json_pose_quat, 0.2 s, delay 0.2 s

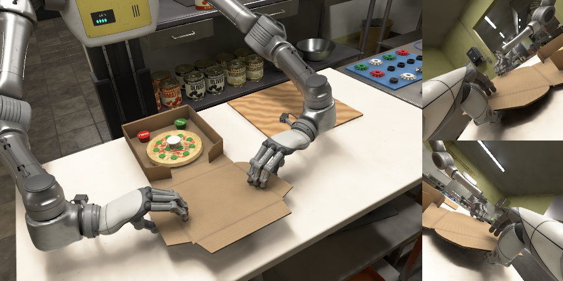R 741 -111 48, 20 67 -71, 19 68 70, 47, tips 13 19 134, 25 83 135, 6 83 135, -11 83 131. L 743 120 41, 18 -61 -77, -21 74 -64, 47, tips 13 -19 134, 25 -82 135, 7 -83 135, -11 -83 131. Base. Camera 1192 -209 579, -73 34 -60, 47 88 -8
{"right": {"position": [0.741, -0.111, 0.048], "rotation": [0.059, 0.128, 0.916, 0.376], "gripper": 0.047, "thumb": [0.013, 0.019, 0.134], "index": [0.025, 0.083, 0.135], "middle": [0.006, 0.083, 0.135], "ring": [-0.011, 0.083, 0.131]}, "left": {"position": [0.743, 0.120, 0.041], "rotation": [0.050, -0.129, 0.931, -0.337], "gripper": 0.047, "thumb": [0.013, -0.019, 0.134], "index": [0.025, -0.082, 0.135], "middle": [0.007, -0.083, 0.135], "ring": [-0.011, -0.083, 0.131]}, "base": [0.000, 0.000, 0.000]}

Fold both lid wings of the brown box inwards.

{"right": {"position": [0.743, -0.107, 0.033], "rotation": [0.018, 0.085, 0.976, 0.199], "thumb": [0.013, 0.019, 0.135], "middle": [0.007, 0.083, 0.135], "ring": [-0.011, 0.084, 0.131]}, "left": {"position": [0.742, 0.117, 0.033], "rotation": [0.015, -0.085, 0.976, -0.200], "thumb": [0.014, -0.020, 0.134]}}
